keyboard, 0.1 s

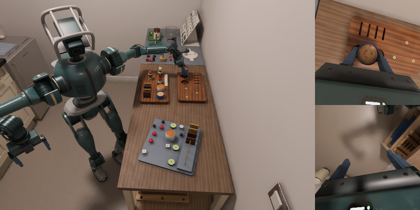R -545 778 474, 0 100 0, 72 0 69, 110. L 226 897 1336, 50 86 -3, -5 0 -100, 57. Base. Camera 1011, 0 70 72, 100 0 0

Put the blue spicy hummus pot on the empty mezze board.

L> d1 f8 w7 x3
